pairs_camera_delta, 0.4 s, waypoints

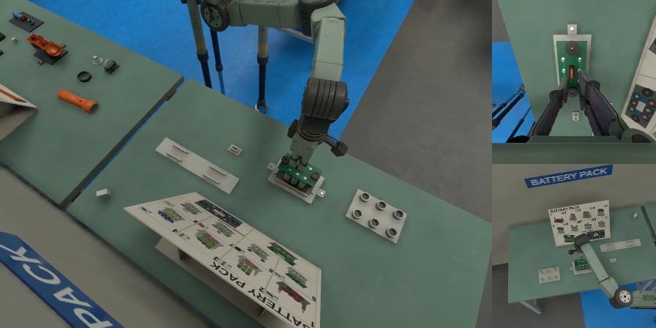R 146 -10 693, 2 44 90, -54 76 -36, 16. Base. Camera 757, -3 -44 -90

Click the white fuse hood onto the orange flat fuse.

position x=-164 y=+12 z=+1 rotation rx=-13.8 ry=+10.8 rz=+7.3 grip=+32 | base forward=+0 left=+0 turn_left=+0.0
